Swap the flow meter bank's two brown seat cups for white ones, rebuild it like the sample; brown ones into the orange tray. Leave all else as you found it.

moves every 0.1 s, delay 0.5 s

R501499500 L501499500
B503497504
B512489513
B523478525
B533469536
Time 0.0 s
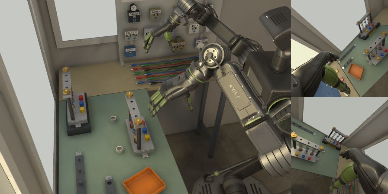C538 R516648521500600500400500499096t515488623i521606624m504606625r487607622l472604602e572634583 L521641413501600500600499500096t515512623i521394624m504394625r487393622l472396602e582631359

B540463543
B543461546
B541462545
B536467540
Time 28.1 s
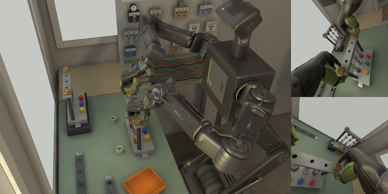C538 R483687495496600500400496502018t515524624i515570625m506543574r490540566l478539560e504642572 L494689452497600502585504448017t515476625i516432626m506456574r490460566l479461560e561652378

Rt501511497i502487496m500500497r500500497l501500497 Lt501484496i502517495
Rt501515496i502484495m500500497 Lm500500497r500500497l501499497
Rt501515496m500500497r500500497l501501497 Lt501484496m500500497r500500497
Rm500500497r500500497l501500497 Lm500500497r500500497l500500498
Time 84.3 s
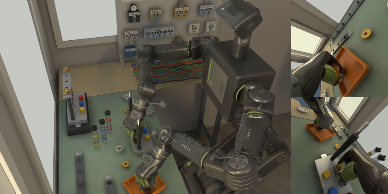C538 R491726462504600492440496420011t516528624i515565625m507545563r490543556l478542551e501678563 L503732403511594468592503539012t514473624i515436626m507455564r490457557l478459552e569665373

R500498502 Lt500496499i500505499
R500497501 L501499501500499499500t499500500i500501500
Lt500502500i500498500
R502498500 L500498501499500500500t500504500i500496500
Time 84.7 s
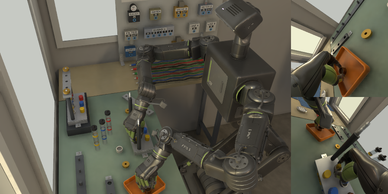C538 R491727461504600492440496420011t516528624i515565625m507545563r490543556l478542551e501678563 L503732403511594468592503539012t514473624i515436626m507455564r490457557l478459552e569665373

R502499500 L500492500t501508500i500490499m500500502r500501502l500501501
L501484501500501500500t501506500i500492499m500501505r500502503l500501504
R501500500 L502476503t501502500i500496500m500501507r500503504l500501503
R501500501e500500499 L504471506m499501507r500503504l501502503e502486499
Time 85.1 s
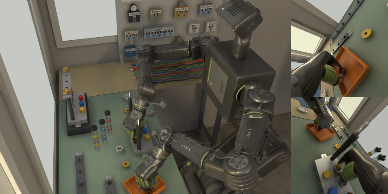C538 R491726462504600492440496420011t516528624i515565625m507545563r490543556l478542551e501678563 L503732403512594468592502540014t513474624i515435626m507455564r490457557l478459552e568665373

Re499496500 L507471510i500501500m499500505l501502503
L510474513r500500502
R501500501 L509480513r500500502l500500502
L507486510m500500501
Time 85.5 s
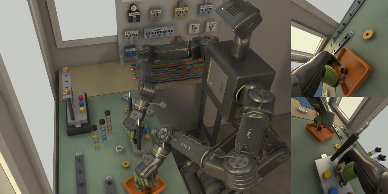C538 R491726461504600492440496420011t516528624i515565625m507545563r490543556l478542551e501678562 L503728403511594467592502539025t514481624i515426625m507456567r490459559l478460554e569663373

L504492506r500499501l500500501
Lr500499501l500500501
hold
Rt500514496i503484495 Lr500499501
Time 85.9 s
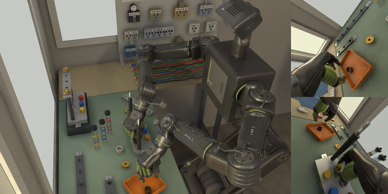C538 R491727461504600492440496420011t516528624i515565625m507545563r490543556l478542551e501677563 L506717407511594467592503539024t515480624i515426625m506457573r490461563l479462557e569658373

hold
hold
Rt501507498i501492498 L501499501
R500500501t501500500i499500500
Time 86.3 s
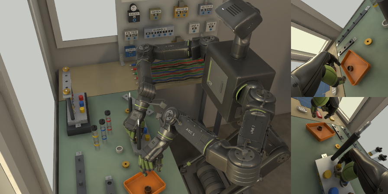C538 R491727461504600492440496420011t516528624i515565625m507545563r490543556l478542551e501677562 L507714409511594467592502539023t515480624i515426625m506457574r491460565l479462559e569658373

Rt501498500i500502500
R501498501t501496500i500504500
R501491501t500493500i500507500m500499503r500499502l500499501
R501483502t500495500m500499506r500496504l501497503
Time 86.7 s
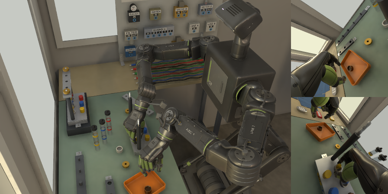C538 R491727461504600492440496420011t515528624i516565625m507545563r490543556l478542551e501677562 L507714409511594467592502539023t515480624i515426625m506457574r491460566l478461559e569658373

R500478504501499502500m500500506r500499505l500499504
R500478507502499503500t500499500m499500506r500499503l500499503
R498483514504499506500m499500505r500501504l501499505
R497489521506498509500m500500504
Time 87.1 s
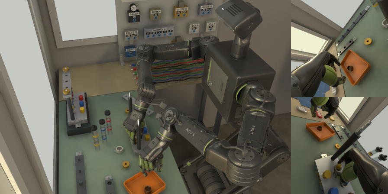C538 R491727461504600492440496420017t516524624i516568626m507544563r490543556l478542551e501677562 L507714409511594467592502539023t515480624i515426625m506457574r491460566l478461559e569658373

R496495526508497512500m500500502r500500503l501500504
R495499529509497513500m500500501r500500502
R495502529508497513500m500500501
R496505528508497512500r500499501
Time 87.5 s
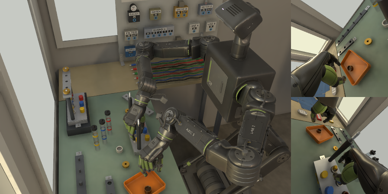C538 R490718463501600494441496419023t515520624i515573626m506544571r490541561l478540555e500671564 L507714409511594467592502539023t515480624i515426625m506457574r491460566l478461559e569658373

R497507524507497510500
R497509519506498508500r500499501
R498511513504499506500
R500510506
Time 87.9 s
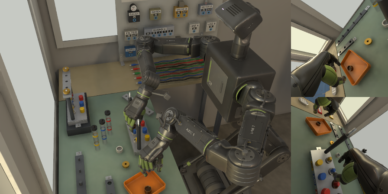C538 R488717475483598505445495417023t515520624i515573626m506543574r490541565l479539559e501667571 L507714409511594467592502539023t515480624i515426625m506457574r491460566l478461559e569658373

R501506502
hold
hold
R501499501
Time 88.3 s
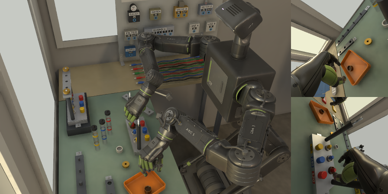C538 R486720484471595513449496414023t515520624i515573626m506543574r490540566l479539560e502667575 L507714409511594467592502539023t515480624i515426625m506457574r491460566l478461559e569658373

hold
hold
hold
R501502500t500504501i500494500
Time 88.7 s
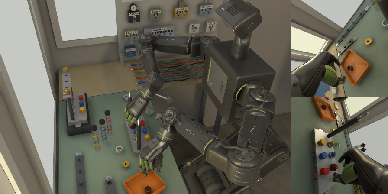C538 R486723485468594514449496414023t515520624i515573626m506543574r490540566l479539560e503669575 L507714409511594467592502539023t515480624i515426625m506457574r491460566l478461559e569658373

R501505499
Rt500505500i500494500
Rt500506500i500494500
Rt500506500i500494500
Rt499505500i500494500
Rt499505500i500493500
Rt500506500i501493500
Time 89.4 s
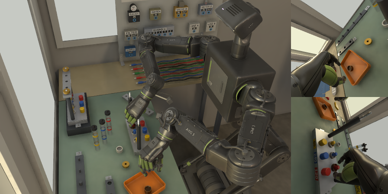C538 R486724485468594514449496414017t516523625i515568626m506543574r490540566l479539560e503670575 L507714409511594467592502539023t515480624i515426625m506457574r491460566l478461559e569658373

Rt500506500i501493500
Rt500503499i500496499
Rt501507498i501492497m500500498r500500499l500500499
Rt501508497i502491496m500500497r500500497l500500497
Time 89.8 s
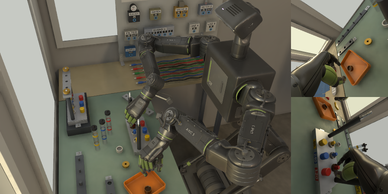C538 R486724485468594514449496414006t515531625i516560626m506543574r490540566l479539560e503670575 L507714409511594467592502539023t515480624i515426625m506457574r491460566l478461559e569658373

Rt501511497i502490497m500500497
Rt501510497m500500497r500500497l501500497
Rm500500497r500500497
Rm500500497r500500497l501500498
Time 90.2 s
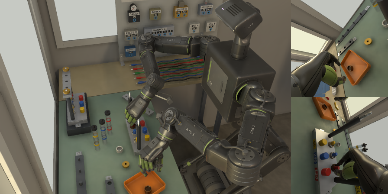C538 R486724485468594514449496414003t515532625i516557626m506544574r490540566l479539560e503670575 L507714409511594467592502539023t515480624i515426625m506457574r491460566l478461559e569658373

R501498501m500500497r500500497l500500498
R501491501
R501481501m500500497r499501498l500501498 L501499503
R506472500 L503499512501501500500
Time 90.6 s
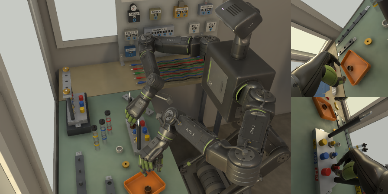C538 R486724485468594514449496414002t515533625i516557626m506544570r490540562l479539556e503670575 L507714409511594467592502539023t515480624i515426625m506457574r491460566l478461559e569658373

R513466500 L506499524502503500500
R520460503t502509498m500501499r500502499l500501499 L508500536503506501500
R523458508 L509500545503507501500e477498512
R519460516 L510500550504508500500e471497519
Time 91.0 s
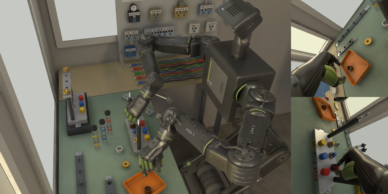C538 R486721485468594514449496414002t515533625i517557626m506544566r490540559l479540554e503668575 L507714409511594467592502539023t515480624i515426625m506457574r491460566l478461559e569658373

R511464525 L510499552504508499500
R501472533 L509500553505508500500
R493481539 L506501553506509500500
R486494539 L501500552506511500500e473503524
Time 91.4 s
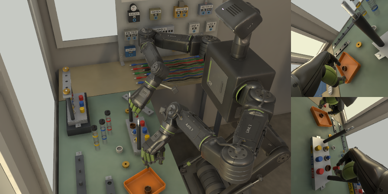C538 R493705486468594514449496414003t515533625i517557626m507545564r490542557l478541552e503658575 L510715423508595470595502532023t515480624i515426625m506457574r491460566l478461559e562658377

R481507537 L495500550507513500500e477501523
R479522533 L489500546508515500500
R479531528 L483500541508516500500
R481534522 L478500534509516500500
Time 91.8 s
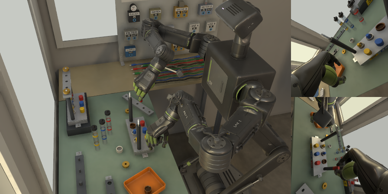C538 R495693497468594514449496414003t515533625i517557626m507545564r490542557l478541552e507653584 L513715443506597475598500522023t515480624i515426625m506457574r491460566l478461559e552658384

R484530518 L474500526509516500500
R488524513 L472501520509516500500
R493517508 L471503518509516501500
R497509504 L471506516509515501500e500510501
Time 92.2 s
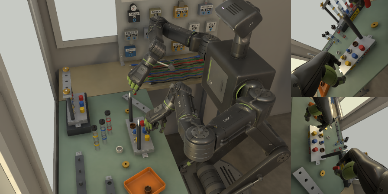C538 R486701514469594514449496414003t515533625i517557626m507545564r490542557l478541552e519659604 L509716466502599486600498498023t515480624i515426625m506457574r491460566l478461559e541660396

L472510515508514501500e498509503
L476515513507512501500
L483519511506510500500
L490517506
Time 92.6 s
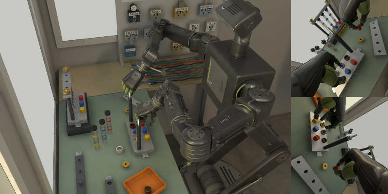C538 R480711520469594514449496414003t515533625i517557626m507545564r490542557l478541552e523663608 L499717477501600497597498478023t515480624i515426625m506457574r491460566l478461559e540663397

L497515501501502501500
L500508500
L501502499
hold
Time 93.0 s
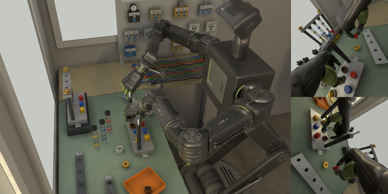C538 R479713521468594514449496414003t515533625i517557626m507545564r490542557l478541552e524664609 L487723485502600508590502457023t515480624i515426625m506457574r491460566l478461559e538669400

hold
hold
hold
L502499499
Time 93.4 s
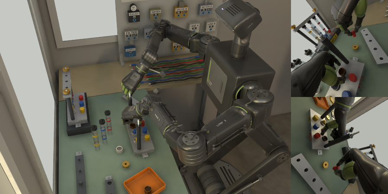C538 R479713520468594514449496414003t515533625i517557626m507545564r490542557l478541552e524664609 L486727486501600509590503456023t515480624i515426625m506457574r491460566l478461559e538672401

R501498497 L502500497
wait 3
Rt503510497i501491497 L502502499t500495500i500505500
L503504498501500500500
R502499499 L503503497t500495500i500505500
Lt500496500i500506500
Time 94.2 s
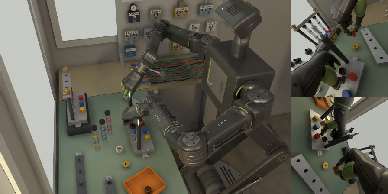C538 R479713520468594514449496414003t515533625i517557626m507545564r490542557l478541552e523664608 L486728485501600509590503456023t515480624i515426625m506457574r491460566l478461559e539672400

Lt500496500i500501500
Lt500495500
Lt500495500
Rt500509498 Lt500495500
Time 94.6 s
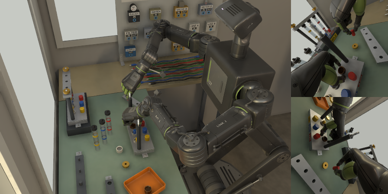C538 R479713520468594514449496414003t516533625i516557626m507545564r490542557l478541552e523664608 L486729485501600510590503456018t515477624i515430626m506457574r491460566l478461559e539673400

Lt500495500
Lt500497499i500504499
Lt501492498i501510498m500500499r499500499l500499499
L500501500500500500500t501486496i502516496m500500497r500500497l501499497
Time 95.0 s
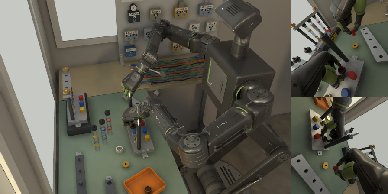C538 R479713520468594514449496414003t517533625i516557626m507545564r490542557l478541552e523664608 L486729485501599510590503456014t515473625i515431626m506457574r491460566l478461559e539673399

Lt501484495i502517495r500500497
Lm500500497r500500497l501499497
Lt501483495m500500497r500500497
L502500499m500500497r500500497l500500498
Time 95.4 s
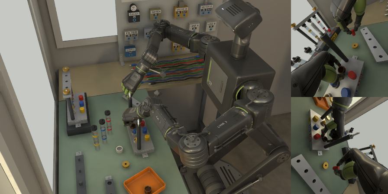C538 R479713520468594514449496414003t516533625i516557626m507545564r490542557l478541552e523664608 L487729485501599510590503456011t515470625i515431626m506457574r490460566l478461559e539673399

L502498499i502515496m500500497r500500497l500500498
L502494499
L501488498m500500497r500499497l500499498
L499482496500498500500
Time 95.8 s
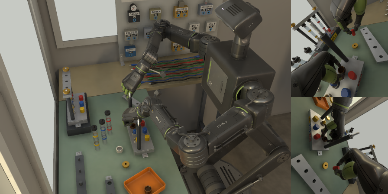C538 R479713520468594514449496414003t516533625i516557626m507545564r490542557l478541552e523664608 L486729485502600510590503456010t515470625i515433625m506457570r490460562l479460555e539673399

L496477492500496500500i503516496m500500497l500499498
L490471484500492500500m500499498r499499499l500499499
L485465476500488500500e503478494
L482466467500485500500e507477489
